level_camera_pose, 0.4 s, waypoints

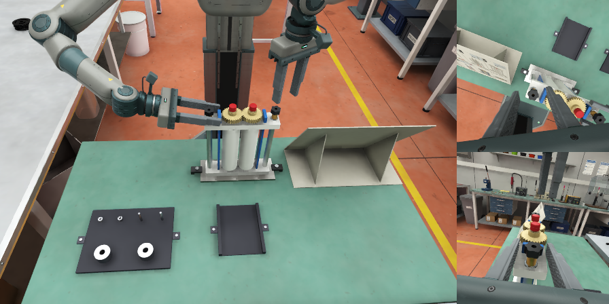R -16 569 666, 97 21 7, 7 0 -100, 54. L 175 478 653, 0 100 1, -83 1 -55, 54. Base. Camera 1602, 3 74 67, 100 -4 0
R496642416597521507507500400054 L544620413500600501417501445054 B500500500

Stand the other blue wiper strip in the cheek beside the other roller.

R496634416597522507507500400054 L558617411500600501417501445060
